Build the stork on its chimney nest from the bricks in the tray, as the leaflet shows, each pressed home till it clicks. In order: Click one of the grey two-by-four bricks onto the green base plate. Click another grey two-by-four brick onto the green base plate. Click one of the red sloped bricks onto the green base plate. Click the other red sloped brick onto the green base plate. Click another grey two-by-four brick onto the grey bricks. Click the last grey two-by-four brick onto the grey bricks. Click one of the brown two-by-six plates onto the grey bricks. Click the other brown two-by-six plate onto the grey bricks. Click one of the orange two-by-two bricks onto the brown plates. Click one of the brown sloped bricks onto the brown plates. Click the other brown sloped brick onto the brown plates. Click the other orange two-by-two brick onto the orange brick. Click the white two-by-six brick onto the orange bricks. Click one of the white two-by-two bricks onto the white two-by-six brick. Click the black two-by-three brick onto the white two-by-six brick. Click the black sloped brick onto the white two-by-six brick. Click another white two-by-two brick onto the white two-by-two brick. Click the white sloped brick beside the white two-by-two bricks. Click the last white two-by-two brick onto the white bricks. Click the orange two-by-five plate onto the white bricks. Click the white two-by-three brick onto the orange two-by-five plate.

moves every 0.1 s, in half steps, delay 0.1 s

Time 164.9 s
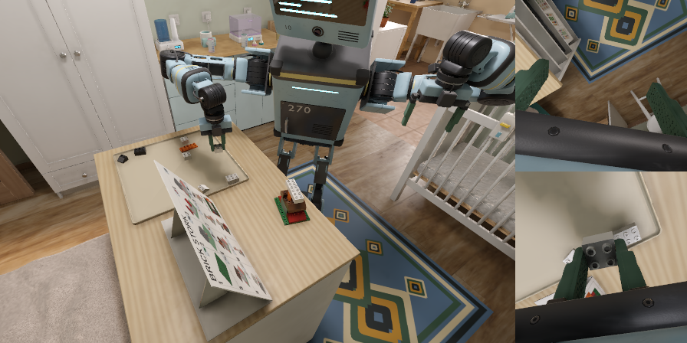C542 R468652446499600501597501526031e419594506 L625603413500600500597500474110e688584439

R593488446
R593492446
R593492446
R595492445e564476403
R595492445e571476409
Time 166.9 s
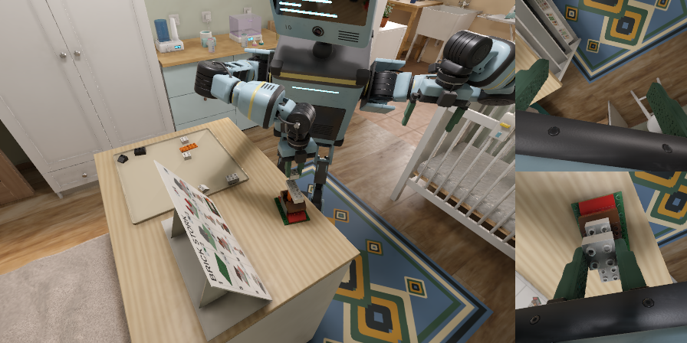C542 R533651410500600500597500526031e465583446 L625603413500600500597500474110e688584440

R498510501
R496522501
R498526501
R500522500
R500514500
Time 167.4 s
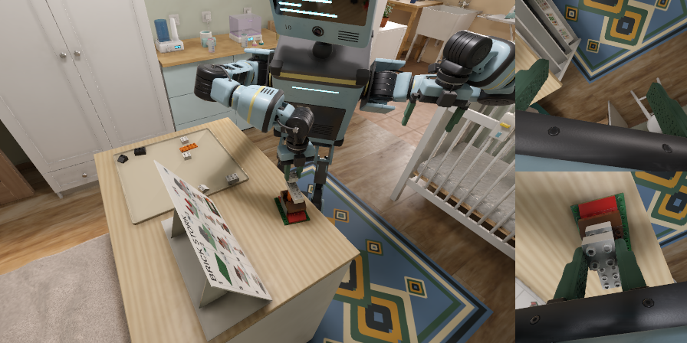C542 R532655410500600500597500526031e465585446 L625603413500600500597500474110e688584440

R500510500
R500510500
R500510500
R499512498498500501500
R500514496
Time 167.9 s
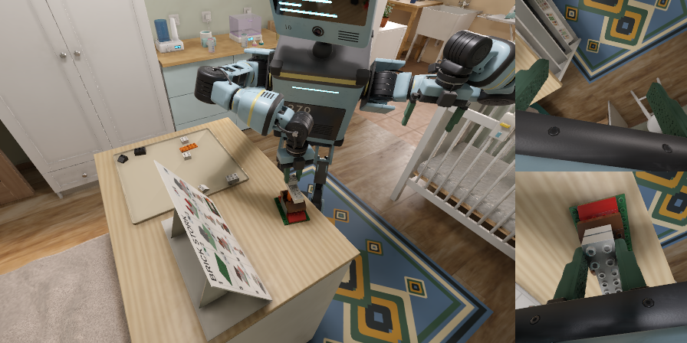C542 R532658411500600500597500526031e465587445 L625603413500600500597500474110e688584440

R502516493
R501518491
R500516494
hold
R499510498
R498504501
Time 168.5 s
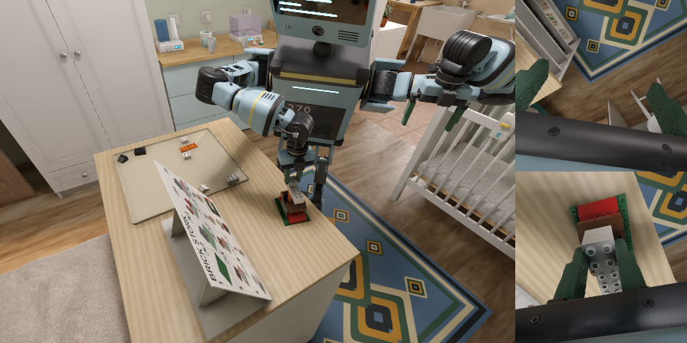C542 R533658410500600499597501526031e465588445 L625603413500600500597500474110e688584440

R499504503
hold
hold
R500500500
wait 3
R500500500500500500515
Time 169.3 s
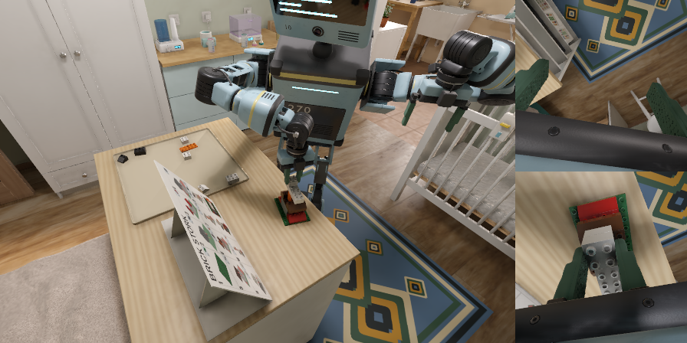C542 R533658410500600499597501526031e465588445 L625603413500600500597500474110e688584440

hold
hold
hold
R500490500
R498464501500502500500
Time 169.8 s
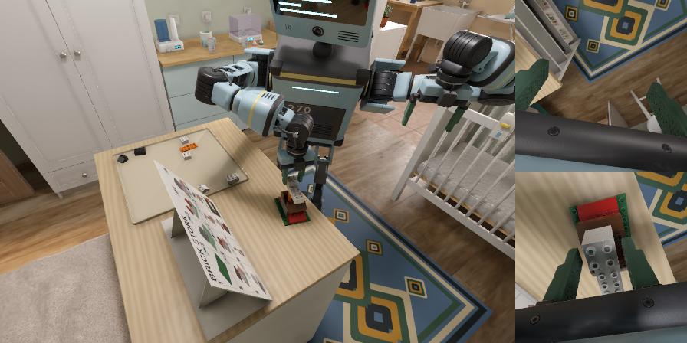C542 R533658410500600499597501526046e465588445 L625603413500600500597500474110e688584440

R486446507500508500500
R455450523500516500500
R428466536500522500500e432478547
R407486543500526500500e422486561
R402502545500526500500e419494569
